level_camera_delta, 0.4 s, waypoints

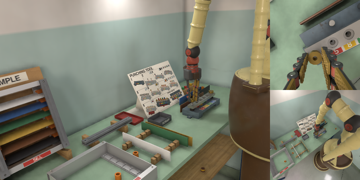R 305 544 1357, 0 100 -1, 94 0 35, 30. Base. Camera 1483, -2 33 94, 100 7 0

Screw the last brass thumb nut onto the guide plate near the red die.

R499511500500500500470 B500500500
